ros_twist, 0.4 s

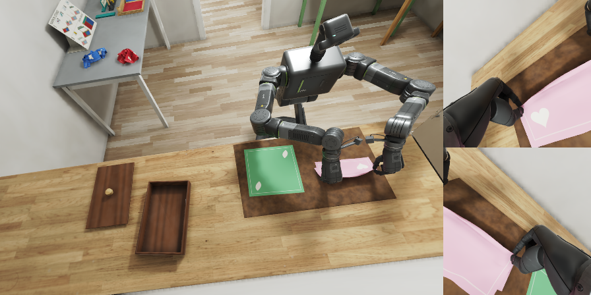R 633 -99 54, -12 1 -99, 99 2 -12, 0, tips 15 38 123, 17 52 124, 7 45 63, -10 43 56, -22 42 51. L 630 113 54, -12 0 -99, -99 -1 12, 0, tips 15 -38 123, 17 -52 124, 6 -45 63, -11 -43 56, -22 -42 51. Base. Camera 930 -512 981, -50 -3 -86, 12 99 -11

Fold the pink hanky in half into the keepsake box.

right_twist: {linear: {x: 0.077, y: 0.002, z: -0.059}, angular: {x: 0.00, y: 0.08, z: 0.00}}
right_gripper: {position: 0.000}
right_thumb: {thumb_x: 0.000, thumb_y: 0.000, thumb_z: 0.000}
right_index: {index_x: 0.000, index_y: 0.000, index_z: 0.000}
right_middle: {middle_x: 0.000, middle_y: 0.000, middle_z: 0.000}
right_ring: {ring_x: 0.000, ring_y: 0.000, ring_z: 0.000}
right_little: {little_x: 0.000, little_y: 0.000, little_z: 0.000}
left_twist: {linear: {x: 0.074, y: 0.000, z: -0.061}, angular: {x: 0.00, y: 0.08, z: 0.01}}
left_gripper: {position: 0.000}
left_thumb: {thumb_x: 0.000, thumb_y: 0.000, thumb_z: 0.000}
left_index: {index_x: 0.000, index_y: 0.000, index_z: 0.000}
left_middle: {middle_x: 0.000, middle_y: 0.000, middle_z: 0.000}
left_ring: {ring_x: 0.000, ring_y: 0.000, ring_z: 0.000}
left_little: {little_x: 0.000, little_y: 0.000, little_z: 0.000}
cmd_vel: {linear: {x: 0.000, y: 0.000}, angular: {z: 0.000}}
